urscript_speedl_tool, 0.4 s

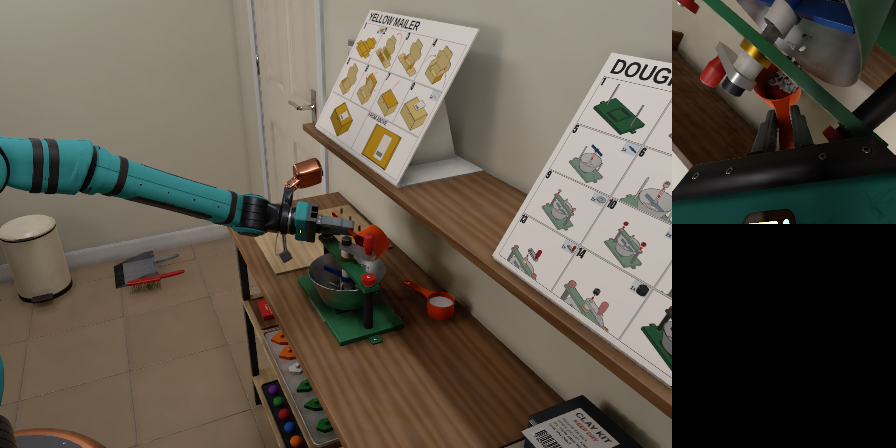R 15 562 1092, 99 14 -5, -8 80 59, 20. Base. Camera 722, -1 45 89, 100 2 0

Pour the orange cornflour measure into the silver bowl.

speedl(in_tool([0.010, 0.000, -0.007, 0.14, -0.11, 0.17]), a=5)
rq_move(255)
set_base([0.000, 0.000, 0.000])
